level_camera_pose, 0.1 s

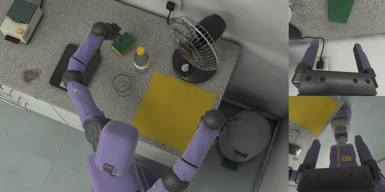R 173 1444 304, 0 100 0, 38 0 -92, 68. L -162 1685 784, 31 90 30, -68 -1 73, 68. Camera 2708, -3 96 29, 100 3 0
R543861326500600500538500408068 L459921446531590530432499573068

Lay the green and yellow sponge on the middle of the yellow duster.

R543861326500600500538500407068 L459921446532590530432500573068
